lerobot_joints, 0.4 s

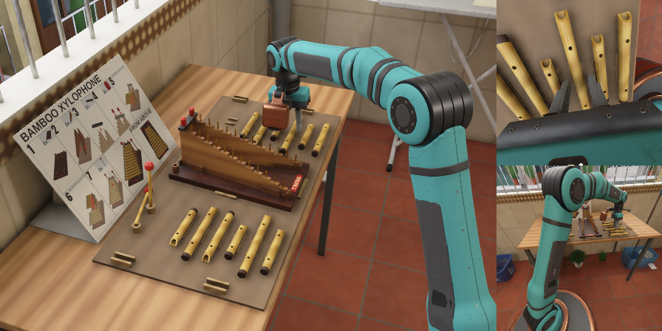R joints 57 24 84 -6 78 -134, 472 -684 820, -14 3 -99, -97 20 14, 32. Camera 432 609 1646, 10 -79 -60, -99 -13 0
{"j1.pos": 57.4, "j2.pos": 23.5, "j3.pos": 84.0, "j4.pos": -5.8, "j5.pos": 77.9, "j6.pos": -134.1, "grip.pos": 29}

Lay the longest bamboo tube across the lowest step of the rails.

{"j1.pos": 57.4, "j2.pos": 23.8, "j3.pos": 85.0, "j4.pos": -5.8, "j5.pos": 76.6, "j6.pos": -133.9, "grip.pos": 29}
